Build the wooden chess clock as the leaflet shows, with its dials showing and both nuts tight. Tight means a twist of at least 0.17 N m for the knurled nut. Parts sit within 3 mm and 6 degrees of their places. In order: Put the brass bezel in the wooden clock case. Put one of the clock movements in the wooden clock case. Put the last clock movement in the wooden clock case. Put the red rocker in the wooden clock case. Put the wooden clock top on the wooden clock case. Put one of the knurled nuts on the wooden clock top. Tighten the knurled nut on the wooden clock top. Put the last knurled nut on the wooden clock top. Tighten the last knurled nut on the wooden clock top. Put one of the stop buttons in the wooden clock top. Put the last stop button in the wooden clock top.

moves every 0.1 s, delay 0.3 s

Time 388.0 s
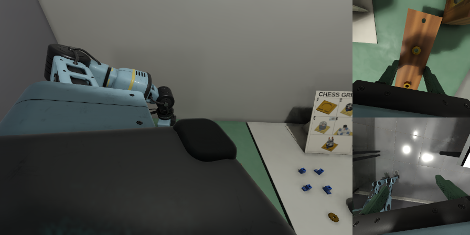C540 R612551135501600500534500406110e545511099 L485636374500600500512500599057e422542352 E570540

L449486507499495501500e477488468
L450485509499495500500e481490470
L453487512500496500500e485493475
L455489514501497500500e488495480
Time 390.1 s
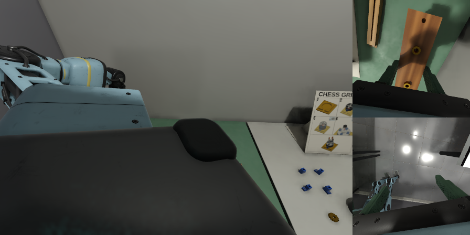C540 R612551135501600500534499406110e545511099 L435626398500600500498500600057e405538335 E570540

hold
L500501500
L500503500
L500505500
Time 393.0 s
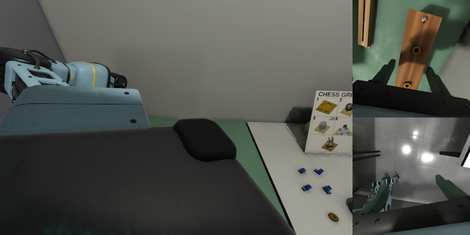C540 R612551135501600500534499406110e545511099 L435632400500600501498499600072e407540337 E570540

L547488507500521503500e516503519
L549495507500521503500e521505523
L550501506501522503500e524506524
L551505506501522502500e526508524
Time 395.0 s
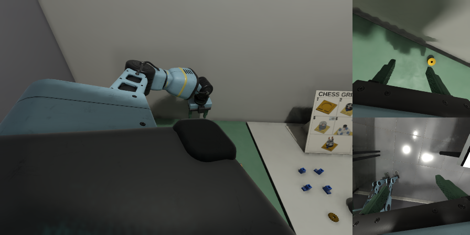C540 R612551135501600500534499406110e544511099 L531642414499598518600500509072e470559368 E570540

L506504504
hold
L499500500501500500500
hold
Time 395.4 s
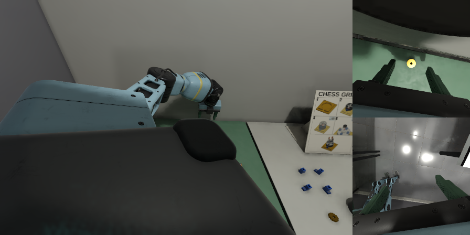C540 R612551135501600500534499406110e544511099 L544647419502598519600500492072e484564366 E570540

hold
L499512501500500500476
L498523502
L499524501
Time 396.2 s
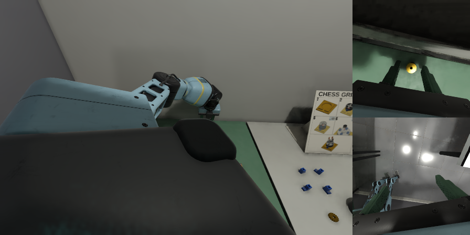C540 R612551135501600500534499406110e544511099 L544654419502598520600500492048e488568365 E570540

hold
L500500500500500500460
L500500500500500500460
L500500500500500500460
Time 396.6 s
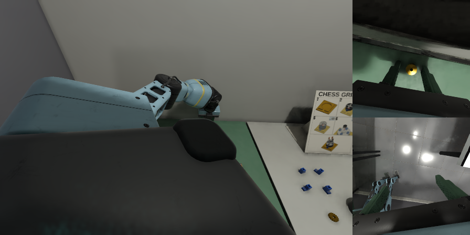C540 R612551135501600500534499406110e544511099 L544656419502598520600500492048e489569364 E570540

L500500500500500500472
hold
hold
L497496500
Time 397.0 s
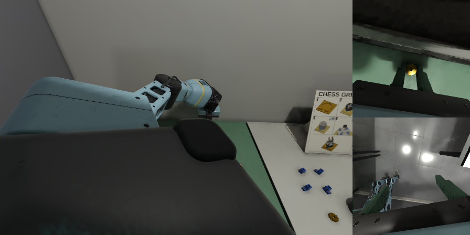C540 R612551135501600500534499406110e544511099 L544656419502598520600500492024e488569364 E570540

L493488498
L484480496
L471475494
L461473493499494500500
L455474492499483500500
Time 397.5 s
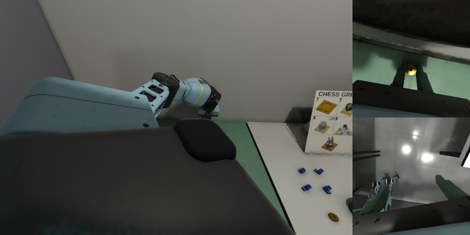C540 R612551135501600500534499406110e544511099 L542654419502598520600500492024e485567365 E570540

L453475492500474500500
L452477492500471500500
L452479492499470500500
L450480493499469500500
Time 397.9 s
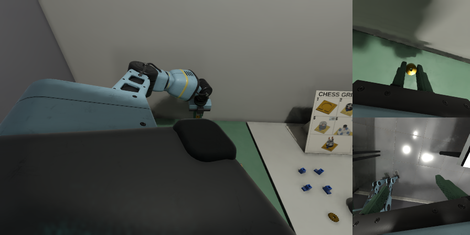C540 R612551135501600500534499406110e545511099 L527643416500598520600500503024e467559368 E570540

L449481493499469500500
L450482493500470500500
L450484493500471500500
L449486493499471500500e469489486
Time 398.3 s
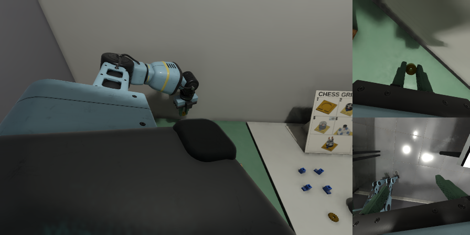C540 R612551135501600500534500406110e544511099 L506633413491598518589500546024e449551366 E570540

L448487493499470501500e469492484
L449488493500470500500
L449489493500470500500
L448490492499470500500
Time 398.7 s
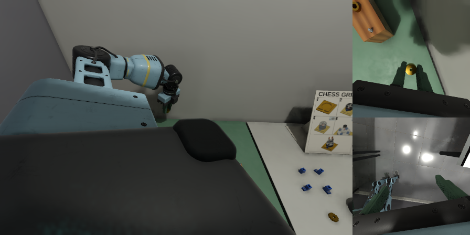C540 R612551135501600500534500406110e544511099 L484626410484598512560500580024e434545360 E570540

L449492492500471500500e476493481
L449494492500471501500e477494480
L448496491500470500500e480494482
L448497491500470500500e481494482
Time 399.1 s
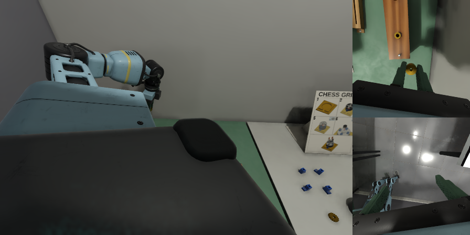C540 R612551135501600500534500406110e545511099 L462622407481598504518500598024e422541352 E570540

L448499491500471500500e483496482
L449501490500471500500e485498484
L451504489500471500500e487500485
L453507489500472500500e488502487
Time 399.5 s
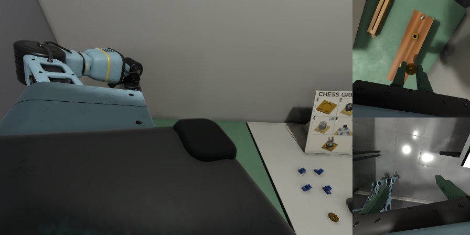C540 R612551135501600500534500406110e545511099 L439620404481598495474500596024e413538344 E570540

L460510490500476501500e491504490
L472511493500482501500
L485510495500488500500
L495504498500495500500
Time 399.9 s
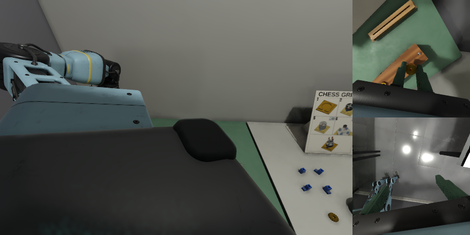C540 R612551135501600500534500406110e545511099 L418621399485598487435500576024e407538337 E570540

hold
hold
hold
L501501501
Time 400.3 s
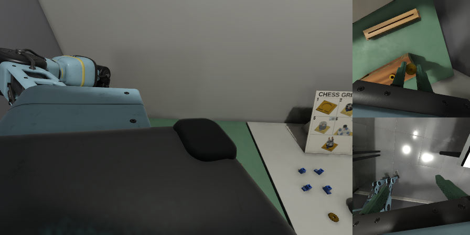C540 R612551135501600500534499406110e545511099 L410625397487598484422500562024e406540336 E570540

L502503502
L503504503
L503504504
L502504503
L501504501
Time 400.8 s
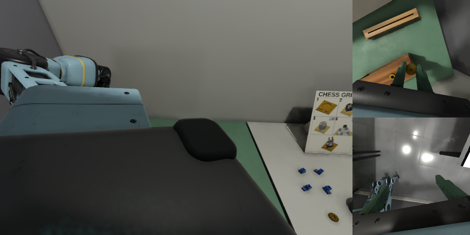C540 R612551135501600500534499406110e545511099 L410626398487598484422500563024e406540336 E570540

L501505500
L500505500
L500506501
L500505501
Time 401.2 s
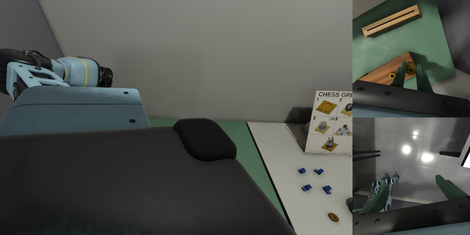C540 R612551135501600500534499406110e545511099 L411627399487598484422500563024e407541338 E570540

hold
L500500501
hold
hold
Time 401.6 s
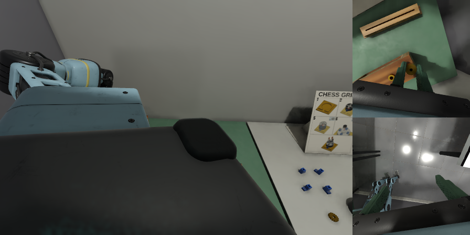C540 R612551135501600500534500406110e545511099 L411629399487598484422500563024e407542339 E570540

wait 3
L501500501500500499514
L501500501500500499512
hold
hold
L500500500503500499500
L500501500507500495500
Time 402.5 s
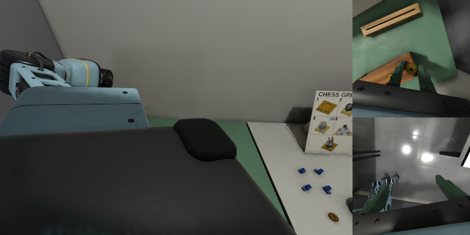C540 R612551135501600500534499406110e545511099 L411629399488598484422501563036e407542339 E570540

L500501500509500492500
L500501500510500492500
L501501500509500493500
hold
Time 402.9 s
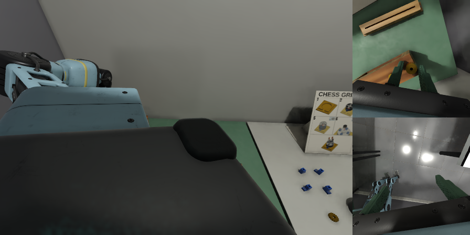C540 R612551135501600500534499406110e545511099 L411630399491599489422500563036e405542336 E570540

L500500500
L500500501500500500500
hold
hold
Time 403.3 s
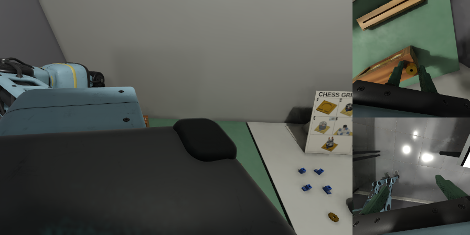C540 R612551135501600500534499406110e545511099 L411630399500600500422500563036e401543329 E570540

L500500500500522500482
L500500500500544500500e498506497
L500500500500553500500
L500500500500553500500
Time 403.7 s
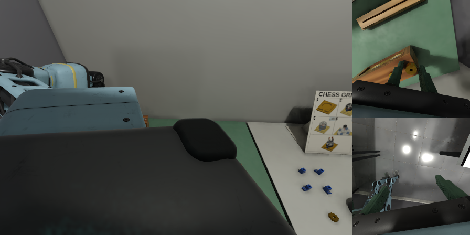C540 R612551135501600500534499406110e545511099 L411630399500600500422500563036e401543329 E570540

L500500499501553500500e498506497
L500500499501553500500
L500500499500553500500e498506497
L500501500500553500500
